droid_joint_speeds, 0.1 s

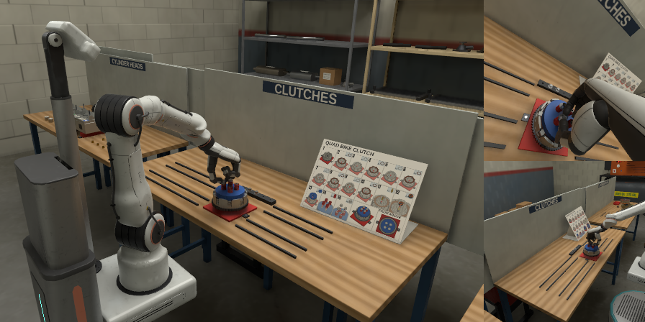R joints -28 -13 127 -50 48 50, 506 155 119, 1 -2 -100, 98 -20 2, 1, tips 25 50 154, 25 83 157, 9 62 105, -14 57 94, -30 55 85. Torso joints 389. Base. Camera -380 -932 755, 62 69 -36, 75 -66 2

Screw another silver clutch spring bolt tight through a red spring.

[-0.01, 0.01, 0.00, -0.03, 0.00, -0.02, 0.99, -0.001, 0.030, -0.010, 0.004, -0.007, -0.013, 0.000, 0.000, 0.000, 0.000, 0.000, -0.010, 0.000, 0.000, 0.000, 0.000, 0.000, 0.000, 0.00]
